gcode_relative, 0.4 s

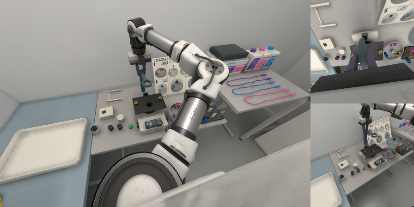R 784 -106 1075, 0 1 -100, 4 -100 -1, 24. Base. Head -17 50. Camera 243 -23 1449, 61 -19 -77, -30 -95 0

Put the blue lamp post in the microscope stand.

G91 G1 X0.7 Y-13.4 Z-22.5 A0.1 B0.0 C-3.8 S1.2
